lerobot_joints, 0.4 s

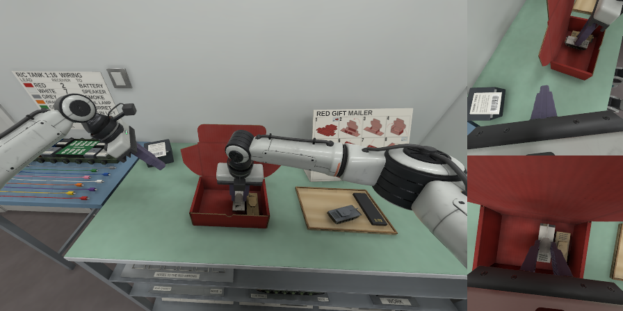R joints 84 9 -94 79 74 -80 72, 533 0 56, 21 0 -98, -1 -100 0, 29. L joints 64 53 -49 86 87 -83 -34, 573 271 159, 27 -41 -87, -87 -50 -3, 0. Torso joints 350. Base. Head 2 38. Camera 156 3 532, 79 3 -61, 4 -100 0
{"right_j1.pos": 84.4, "right_j2.pos": 9.5, "right_j3.pos": -94.2, "right_j4.pos": 78.8, "right_j5.pos": 74.2, "right_j6.pos": -79.9, "right_j7.pos": 71.7, "right_grip.pos": 22, "left_j1.pos": 64.1, "left_j2.pos": 52.7, "left_j3.pos": -49.0, "left_j4.pos": 85.8, "left_j5.pos": 87.4, "left_j6.pos": -82.9, "left_j7.pos": -34.5, "left_grip.pos": 0, "t1.pos": 350.2, "forward.pos": 0.0, "left.pos": 0.0, "turn_left.pos": 0.0, "pan.pos": 2.4, "tilt.pos": 37.8}

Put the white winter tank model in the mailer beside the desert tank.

{"right_j1.pos": 83.6, "right_j2.pos": 9.4, "right_j3.pos": -95.2, "right_j4.pos": 78.4, "right_j5.pos": 73.6, "right_j6.pos": -78.6, "right_j7.pos": 71.9, "right_grip.pos": 18, "left_j1.pos": 64.1, "left_j2.pos": 52.7, "left_j3.pos": -49.0, "left_j4.pos": 85.8, "left_j5.pos": 87.4, "left_j6.pos": -83.0, "left_j7.pos": -34.4, "left_grip.pos": 0, "t1.pos": 349.9, "forward.pos": -0.1, "left.pos": 0.0, "turn_left.pos": 0.0, "pan.pos": 2.4, "tilt.pos": 37.8}
